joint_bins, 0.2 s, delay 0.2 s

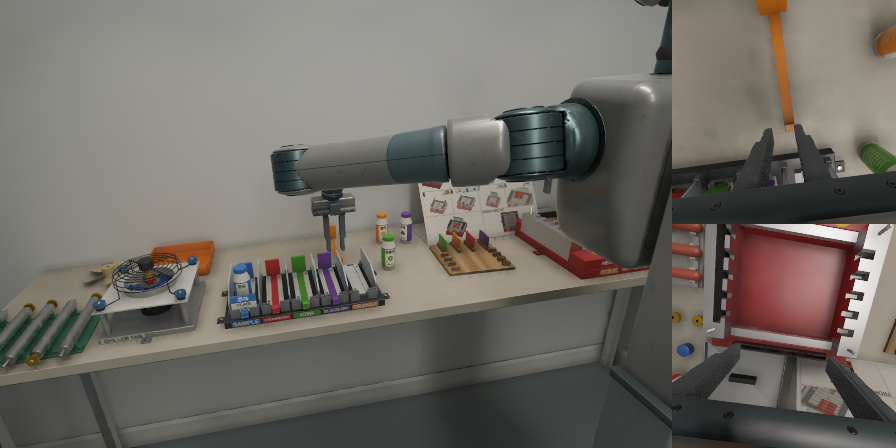R joints 96 50 -103 103 -88 81 -127, 603 -300 169, 0 0 -100, 0 100 0, 128. L joints 75 61 -89 87 -97 77 26, 611 481 58, 0 0 -100, 0 -100 0, 32. Torso joints 790. Base. Camera -518 654 601, 91 -14 -38, -18 -98 -6

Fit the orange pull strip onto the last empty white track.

128 128 128 128 128 128 128 255 125 127 127 130 126 125 131 63 128 128 128 128
